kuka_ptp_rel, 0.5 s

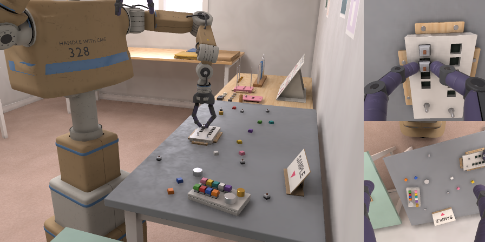R joints 149 -17 -132 52 69 104 -152, 283 28 1355, 0 0 -100, 0 100 0, 126, tips 0 -74 146, 0 74 147. L joints 88 55 -119 108 -61 -11 -23, 317 374 878, 0 1 -100, 96 29 0, 13, tips 0 16 146, 0 -14 147. Torso joints 592. Base. Camera 1039 -750 1378, -56 75 -34, 80 60 -1

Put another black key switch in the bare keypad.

R: PTP_REL {A1 0.01, A2 -0.01, A3 -0.22, A4 0.10, A5 0.31, A6 -0.19, A7 0.15}
L: PTP_REL {A1 4.18, A2 -2.56, A3 2.55, A4 5.57, A5 -5.72, A6 1.80, A7 7.89}
L: GRIP(22.6)
L: SET_thumb({thumb_x 0.0, thumb_y 2.8, thumb_z 0.1})
L: SET_index({index_x 0.0, index_y -2.9, index_z 0.2})
